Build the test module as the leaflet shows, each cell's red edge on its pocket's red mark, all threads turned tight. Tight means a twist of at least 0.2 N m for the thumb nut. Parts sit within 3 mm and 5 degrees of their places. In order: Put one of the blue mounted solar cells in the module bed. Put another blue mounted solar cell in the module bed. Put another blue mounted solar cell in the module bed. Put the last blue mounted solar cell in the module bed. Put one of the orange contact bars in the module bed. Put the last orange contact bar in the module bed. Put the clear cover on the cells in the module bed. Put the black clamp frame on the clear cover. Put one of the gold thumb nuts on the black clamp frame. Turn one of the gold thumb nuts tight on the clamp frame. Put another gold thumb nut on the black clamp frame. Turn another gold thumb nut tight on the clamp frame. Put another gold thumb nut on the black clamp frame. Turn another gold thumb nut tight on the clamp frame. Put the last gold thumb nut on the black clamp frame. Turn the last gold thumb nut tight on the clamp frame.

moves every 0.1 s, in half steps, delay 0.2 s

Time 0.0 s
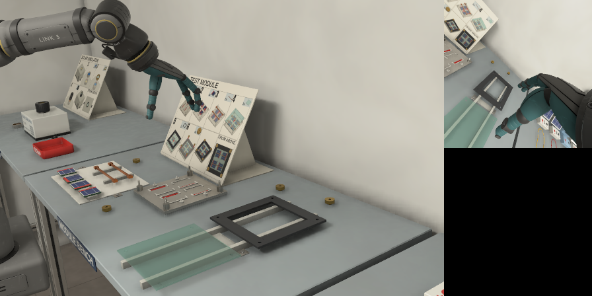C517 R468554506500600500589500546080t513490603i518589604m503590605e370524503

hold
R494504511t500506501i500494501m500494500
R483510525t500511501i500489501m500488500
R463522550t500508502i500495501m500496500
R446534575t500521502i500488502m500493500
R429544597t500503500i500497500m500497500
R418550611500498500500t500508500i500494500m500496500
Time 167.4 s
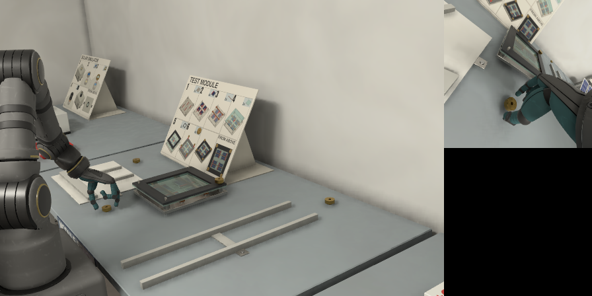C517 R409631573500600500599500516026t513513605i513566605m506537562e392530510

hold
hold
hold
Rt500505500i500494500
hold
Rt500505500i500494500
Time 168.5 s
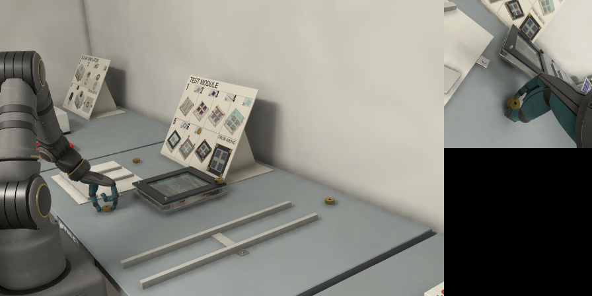C517 R409633573500600500599500516016t513519605i513558606m506537562e392530512

Rt500506498i501493497m500500499
Rt501508498i502491497m500500497
hold
Rt501510498i501492498m500500497
Rm500500497
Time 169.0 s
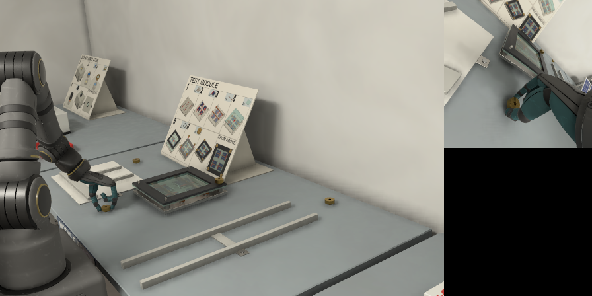C517 R409633573500600500599500516012t513520604i513554605m506537562e392530512

hold
hold
R502478497t500509498m500500497
R503456500500498500500
R506432505500486500500
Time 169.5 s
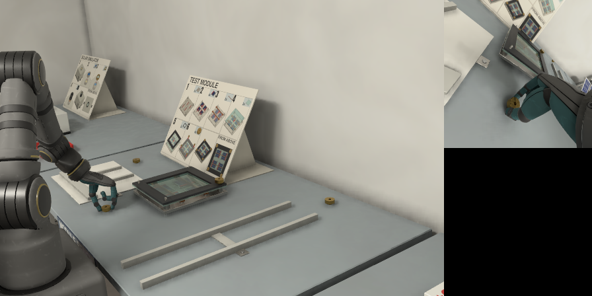C517 R409633573500600500599500516012t513521604i513554605m506537557e392530512

R510424516500470500500m500500498
R516438528500448500500
R522460537500432500500
R527480544500422500500
R528490545500418500500
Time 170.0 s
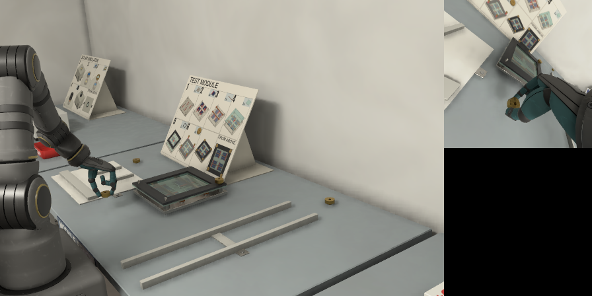C517 R410623575500600500597500526012t513521604i513554605m506537554e393527504

R531492542500416500500
R528492535500416500500
R527494524502416501500
R525494517502418501500
R525494517502422501500
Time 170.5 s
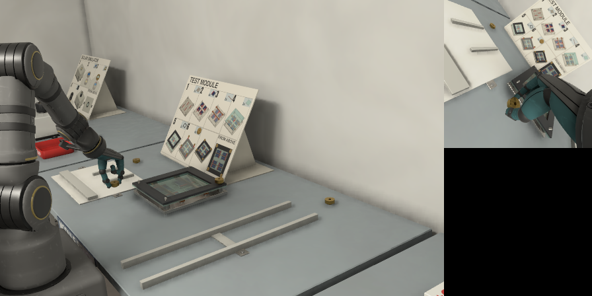C517 R414620583500600499569501572012t513521604i513554605m506537553e396525500

R525492520503424500500
R526492525503424500500
R525490530503420502500
R525488533503416502500
R528486535503416502500
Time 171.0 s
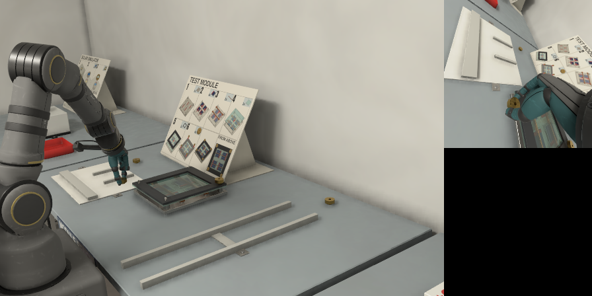C517 R419619587500600498521502598012t513521604i513554605m506537553e409527498

R528486535503414502500
R530488533503416502500
R528492532502418501500
R526496528502426501500
R518508522502442501500
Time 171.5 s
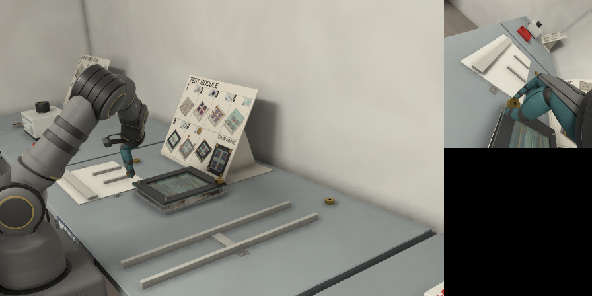C517 R424617594501600499464501593012t513521604i513554605m506537553e436543499

R512524514502462501500
R506528505500480500500
hold
hold
hold
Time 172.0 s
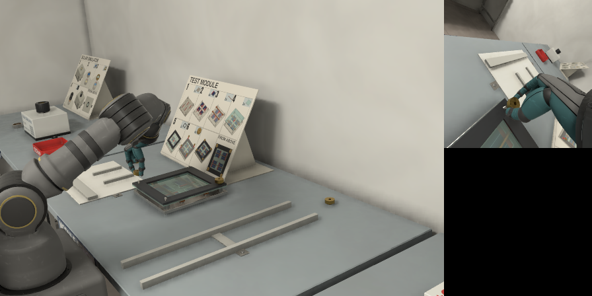C517 R428619599500600500428500569012t513521604i513554605m506537553e444558506

hold
hold
R500498500
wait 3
R501500498
R500504500
R498508499
R498510499
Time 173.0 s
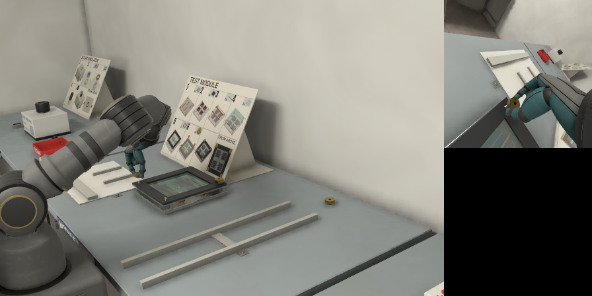C517 R428620599500600500427500568012t513521604i513554605m506537553e444558507

R498512499
R501512498
R501512498
R501508498
hold
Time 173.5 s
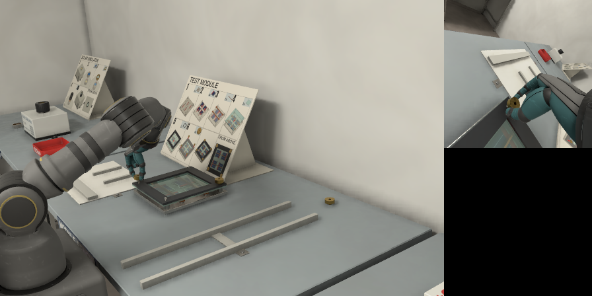C517 R427623599500600500427500568012t513521604i513554605m506537553e444559507

hold
Rt501508498m500501499
Rt501504499i501496499
Rt500499500i500501500m500499500
Rm500499501
Rt500499500i500502500
Rt500498500i500502500
Rt500497500i500503500
Rt500491500i500510500m500500504
Rt500487500i500515500m500500505
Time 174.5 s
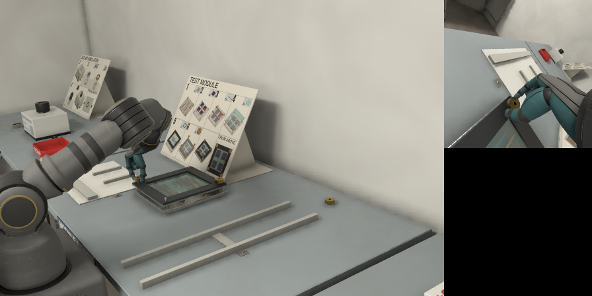C517 R428624599500600500427500568015t513519604i513556605m506537553e444560507

Ri500514500m500500505
Rm499500505
hold
Rm500500503
hold
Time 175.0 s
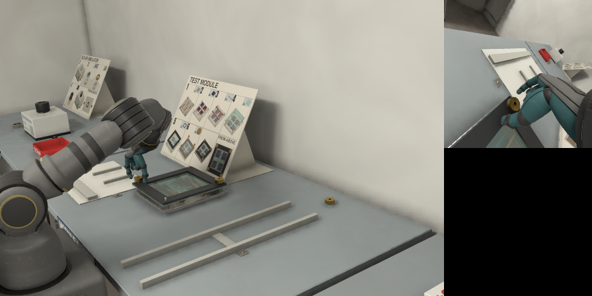C517 R428624599500600500427500568036t513506604i513573605m505536560e444560507

hold
R501500498
R504502498
hold
hold
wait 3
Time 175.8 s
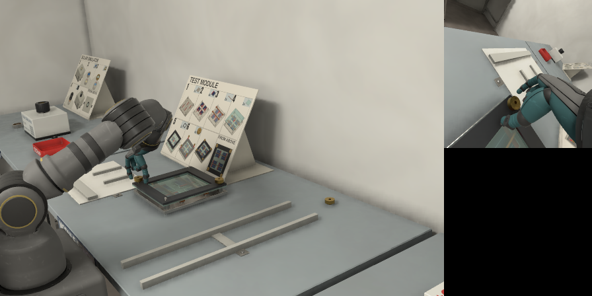C517 R428624599500600500427500568037t513505604i513573605m506536562e444560507

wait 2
R525496491
R546492483
R554492479
R549494477
R534496476
R526498470
R513498464i501493501
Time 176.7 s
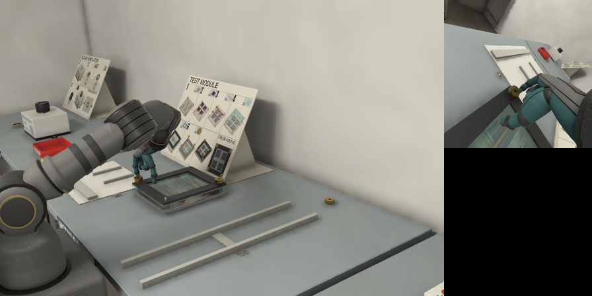C517 R434623597500600500427500568039t513505604i512576605m506536562e446561505

R500498462i503492501
R483498464i504492501
R469500471
R464500487i503499500
R465500503i500502500
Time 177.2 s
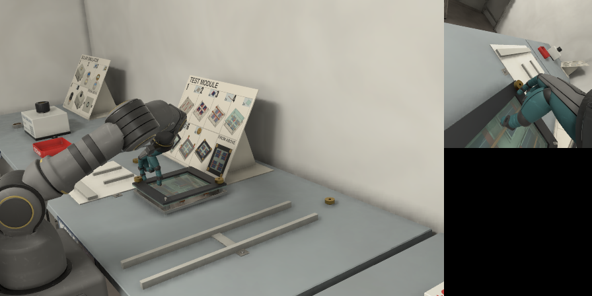C517 R438623592500600500428500569037t513505604i511572605m506536562e447559500

R472500516i499503500
R480498525i498504500
R494498531i499504500
R507500533i498506500
R519500530i498505499
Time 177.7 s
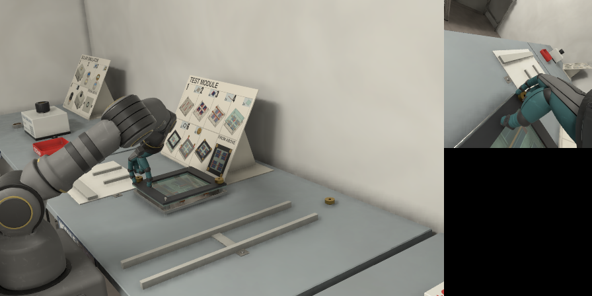C517 R431623591500600500427500568035t513505604i514570606m506536562e446557500

R528500522i497502499
R532500508i498499499
R534498496i499496500
R531500483
R525500474i500494501
